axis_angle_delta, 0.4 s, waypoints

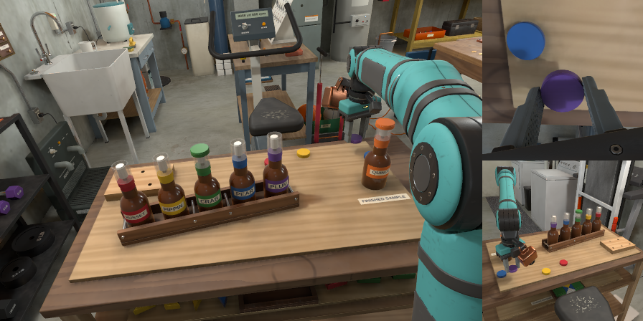R 804 21 72, 0 0 -100, -48 88 0, 41. Camera -32 201 553, 81 18 -56, 15 -98 -8

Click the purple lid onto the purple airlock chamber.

position: -9.5 9.2 9.6; rotation: -0.07 -0.03 1.00 4.5; gripper: 3.1
